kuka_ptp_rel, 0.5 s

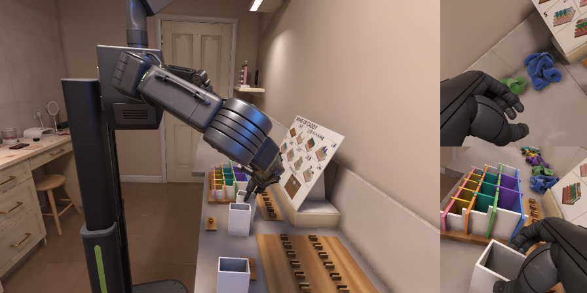R joints 68 54 -106 100 110 -29 -29, 415 -136 95, -29 18 -94, 52 85 0, 38, tips 13 12 104, 20 63 105, 5 63 105, -8 34 55, -18 33 50. L joints 54 104 -57 133 71 -52 40, 401 378 325, 0 0 -100, -100 0 0, 13, tips 13 -26 105, 20 -52 105, 5 -52 105, -9 -34 55, -18 -32 50. Torso joints 935. Base. Camera 146 -783 497, 23 93 -30, 97 -22 4

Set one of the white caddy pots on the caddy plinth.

R: PTP_REL {A1 2.37, A2 1.23, A3 -0.17, A4 2.58, A5 -1.29, A6 -1.09, A7 2.96}
R: GRIP(21.1)
R: SET_thumb({thumb_x 0.5, thumb_y 12.2, thumb_z -1.9})
R: SET_index({index_x -1.1, index_y -5.9, index_z -1.4})
R: SET_middle({middle_x 0.1, middle_y -6.0, middle_z -1.5})
R: SET_ring({ring_x 0.1, ring_y -0.5, ring_z -4.5})
R: SET_little({little_x 1.3, little_y 0.0, little_z -4.0})
L: PTP_REL {A1 0.01, A2 0.07, A3 -0.03, A4 0.05, A5 0.00, A6 0.05, A7 0.01}
L: GRIP(13.6)
